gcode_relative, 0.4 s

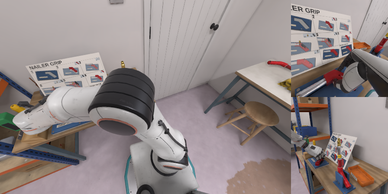R 471 463 54, 30 28 -91, 71 -71 1, 18, tips 22 38 176, 21 91 178, 9 64 88, -14 61 79, -31 59 72. Base. Camera 13 136 615, 59 -18 -78, -29 -96 0

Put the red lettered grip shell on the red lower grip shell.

G91 G1 X0.4 Y0.9 Z-3.6 A0.0 B0.0 C0.0 S4.1
M100 (thumb) -1.1 -14.0 5.0
M100 (index) -1.9 13.6 5.8
